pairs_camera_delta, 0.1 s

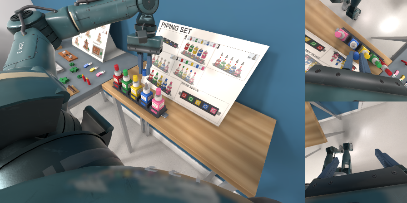R 415 208 62, 0 70 72, 75 48 -47, 110. L -30 -115 496, -6 80 59, -96 -21 19, 18. Base. Camera 432, 0 -70 -72

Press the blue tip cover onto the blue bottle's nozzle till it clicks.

R: position x=+0 y=+0 z=+0 | L: position x=+6 y=+20 z=-6 rotation rx=-0.4 ry=+0.0 rz=-0.2 grip=-18 | base forward=+0 left=+0 turn_left=+0.0
